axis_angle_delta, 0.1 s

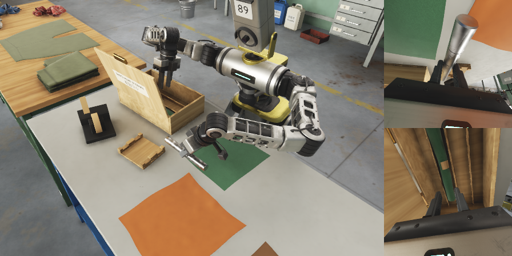R 328 -247 137, 24 0 -97, -97 2 -24, 31. L 517 55 82, 5 -53 -85, 99 -6 10, 25. Base. Camera 1009 524 780, -56 -51 -66, -67 74 0

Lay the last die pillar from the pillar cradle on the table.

right position: 0.0 0.0 0.0
left position: -4.4 2.0 -0.2; rotation: 0.04 0.72 -0.69 2.2; gripper: 0.0
base: 0.0 0.0 0.0
